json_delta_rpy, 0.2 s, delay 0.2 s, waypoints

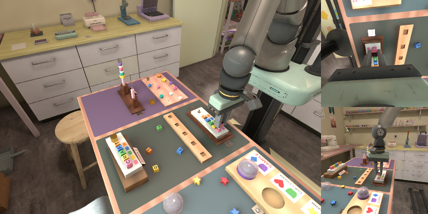R 481 147 63, 0 0 -100, 100 0 0, 17. Camera 859 415 495, -36 -67 -65, -87 49 -2

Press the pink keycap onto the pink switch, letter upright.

{"arm": {"position": {"x": 0.0, "y": 0.0, "z": -6.0}, "rotation": {"roll": 0.0, "pitch": 0.0, "yaw": 0.2}, "grip": 0.00}}
